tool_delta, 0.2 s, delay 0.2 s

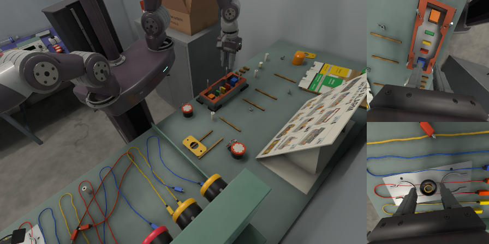R -527 581 20, 0 100 0, 73 0 -68, 57. L 143 478 742, 0 100 0, -73 0 68, 29. Base. Camera 618, -10 75 65, 99 13 0

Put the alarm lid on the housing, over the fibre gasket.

R498501517500500500500 L500500500 B500500500
